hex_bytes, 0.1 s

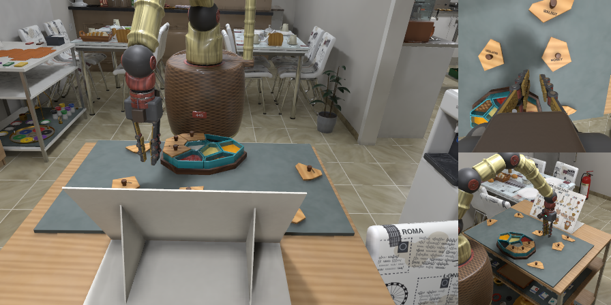R -224 489 852, 0 100 1, -99 0 15, 24. Base. Camera 599, 1 48 87, 100 -3 0

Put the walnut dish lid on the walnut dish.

9288578188007FF818D18800800800
